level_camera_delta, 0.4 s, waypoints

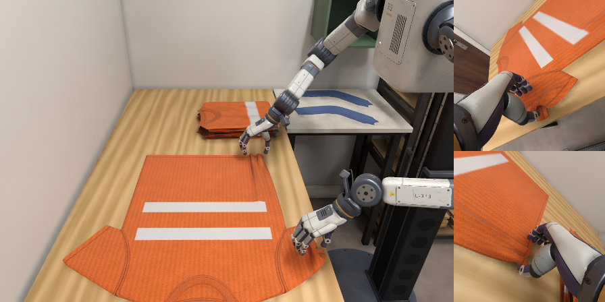R 117 728 1182, 0 100 0, -100 0 -3, 65, tips 15 7 124, 21 87 125, 4 87 125, -12 88 121, -27 89 109. L 238 725 699, 0 100 0, 100 0 3, 51, tips 15 -14 124, 21 -80 125, 4 -80 125, -12 -80 122, -28 -82 109. Base. Camera 1570, 0 52 85, 100 -1 0

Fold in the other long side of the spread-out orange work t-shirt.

R489497500500500500489t500504500i500496500m500496500r500496501l499498500 L471486475500500500505t500503500i500498500m500498500r500497500l500498500
